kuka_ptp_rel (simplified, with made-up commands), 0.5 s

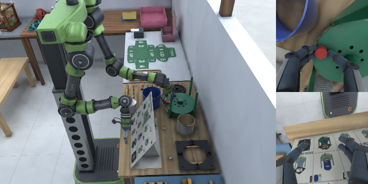R joints -1 -29 129 -41 -101 -92, 270 -290 139, 0 0 -100, 9 100 0, 87, tips 0 -53 146, 12 52 147, -12 52 147. L joints -23 12 80 -28 -63 -134, 571 60 85, 0 0 -100, 96 29 0, 28, tips 0 22 145, 12 -23 147, -12 -23 147. Torso joints 727. Base. Camera 355 -1271 1327, 0 76 -65, 100 -3 -4

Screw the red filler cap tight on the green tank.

R: GRIP(88.1)
L: PTP_REL {A1 -2.19, A2 9.24, A3 -13.29, A4 -9.60, A5 -27.31, A6 44.19}
L: GRIP(28.7)
L: SET_thumb({thumb_x 0.0, thumb_y -1.3, thumb_z 0.1})
L: SET_index({index_x 0.0, index_y 1.1, index_z -0.4})
L: SET_middle({middle_x 0.0, middle_y 0.1, middle_z -0.4})
